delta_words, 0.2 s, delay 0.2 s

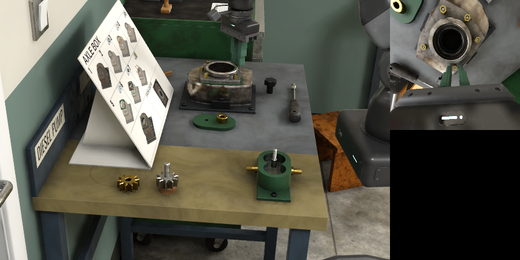R 133 659 1606, 0 100 0, -59 0 81, 16. Base. Camera 1608, 1 48 88, 100 -2 0

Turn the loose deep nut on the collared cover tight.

R left 2 ccw 13 close 16 B500500500
